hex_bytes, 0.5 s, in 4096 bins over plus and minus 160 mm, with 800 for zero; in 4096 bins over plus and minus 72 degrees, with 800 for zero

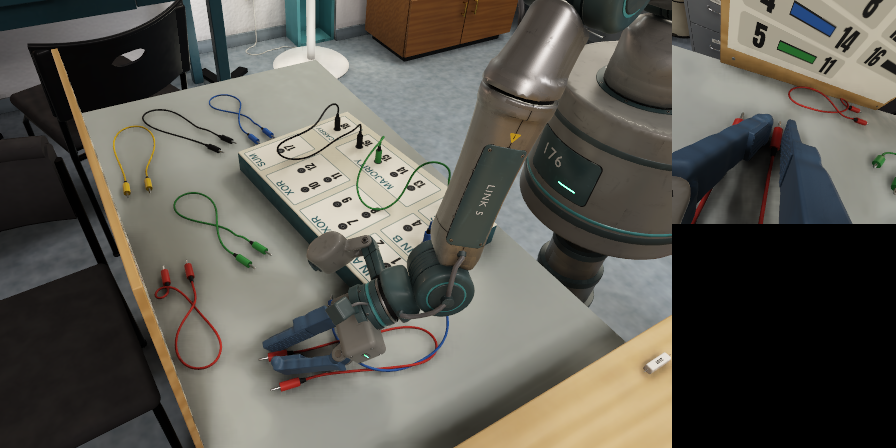R -67 623 389, -86 50 -12, -24 -17 96, 16. Base. Camera 1402, 2 70 72, 100 -3 0

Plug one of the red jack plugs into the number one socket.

7E680680980E80B7FCFEC800800800
